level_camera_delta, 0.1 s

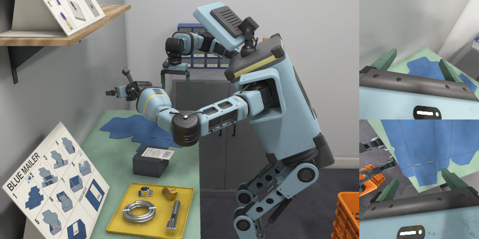R -23 547 1785, 0 100 1, -96 0 28, 110. L -269 513 1627, -55 27 79, 82 1 57, 110. Base. Camera 751, 0 37 93, 100 0 0

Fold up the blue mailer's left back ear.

R500500500 L505546500489493465500 B500500500
